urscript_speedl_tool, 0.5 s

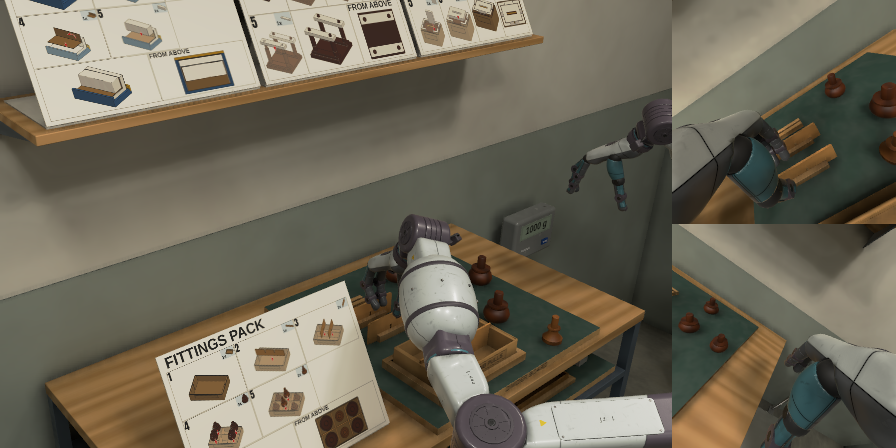R 685 759 1802, 0 100 0, -65 0 76, 119, tips 21 -14 152, 30 130 154, 6 130 155. L 143 911 1497, 3 100 -1, 65 -2 -76, 33, tips 22 -32 153, 30 -85 155, 6 -85 154. Base. Camera 1026, 1 43 90, 100 -3 0

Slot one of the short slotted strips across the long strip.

speedl(in_tool([0.000, 0.000, 0.000, 0.00, 0.00, 0.00]), a=5) # right
rq_move(0) # right
set_thumb([0.000, 0.000, 0.000]) # right
set_index([0.000, 0.000, 0.000]) # right
set_middle([0.000, 0.000, 0.000]) # right
speedl(in_tool([-0.010, -0.025, 0.025, 0.01, -0.01, 0.00]), a=5) # left
rq_move(185) # left
set_thumb([0.000, 0.000, 0.000]) # left
set_index([0.000, 0.000, 0.000]) # left
set_middle([0.000, 0.000, 0.000]) # left
set_base([0.000, 0.000, 0.000])
